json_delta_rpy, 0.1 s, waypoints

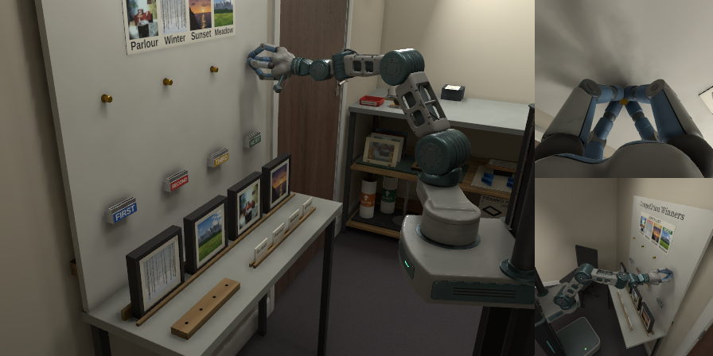R 619 -578 528, 91 -42 2, -2 1 100, 8, tips 0 -12 155, 11 0 155, 0 16 156, -16 0 157. Camera 449 1150 809, 6 -92 -38, -100 -7 1

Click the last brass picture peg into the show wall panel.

{"arm": {"position": {"x": -1.8, "y": 0.7, "z": 0.7}, "rotation": {"roll": 0.2, "pitch": 0.2, "yaw": 0.6}, "grip": 0.00, "thumb": {"thumb_x": 0.0, "thumb_y": 6.0, "thumb_z": -3.0}, "index": {"index_x": -9.0, "index_y": 0.0, "index_z": -5.0}, "middle": {"middle_x": 0.0, "middle_y": -10.0, "middle_z": -5.0}, "ring": {"ring_x": 10.0, "ring_y": 0.0, "ring_z": -5.0}}}
